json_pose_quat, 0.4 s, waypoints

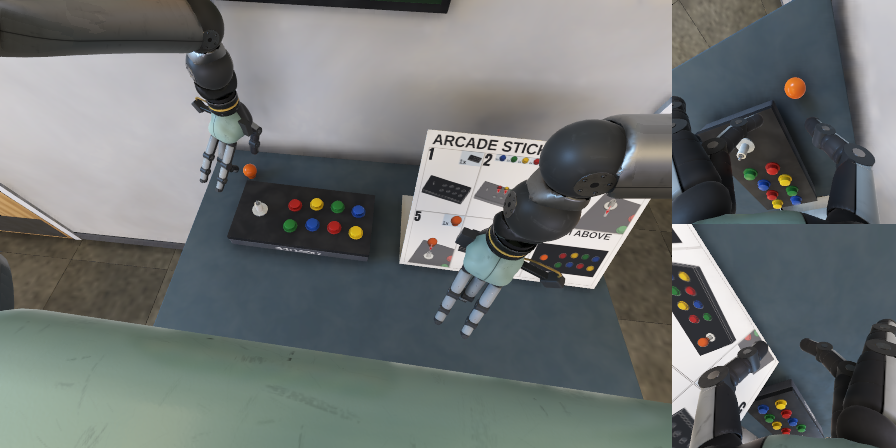R 357 -200 924, 0 1 -100, -94 35 0, 37, tips 0 -28 145, 23 98 133, 0 26 146, -23 98 133. L 599 295 901, 0 0 -100, 90 -44 0, 48, tips 0 34 145, 23 -102 129, 0 -32 146, -23 -101 130. Base. Head 8 60. Camera 122 9 1475, 49 7 -87, 14 -99 0
{"right": {"position": [0.357, -0.200, 0.924], "rotation": [0.004, -0.570, 0.822, 0.002], "gripper": 0.037, "thumb": [0.000, -0.028, 0.145], "index": [0.023, 0.098, 0.133], "middle": [0.000, 0.026, 0.146], "ring": [-0.023, 0.098, 0.133]}, "left": {"position": [0.599, 0.295, 0.901], "rotation": [0.001, 0.849, 0.528, -0.003], "gripper": 0.048, "thumb": [0.000, 0.034, 0.145], "index": [0.023, -0.102, 0.129], "middle": [0.000, -0.032, 0.146], "ring": [-0.023, -0.101, 0.130]}, "base": [0.000, 0.000, 0.000], "head": [0.139, 1.045]}

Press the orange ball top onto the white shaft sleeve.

{"right": {"index": [0.023, 0.102, 0.130], "ring": [-0.023, 0.102, 0.129]}, "left": {"position": [0.623, 0.307, 0.876], "rotation": [0.001, 0.876, 0.482, -0.003], "index": [0.023, -0.102, 0.130], "ring": [-0.023, -0.102, 0.130]}, "head": [0.137, 1.042]}
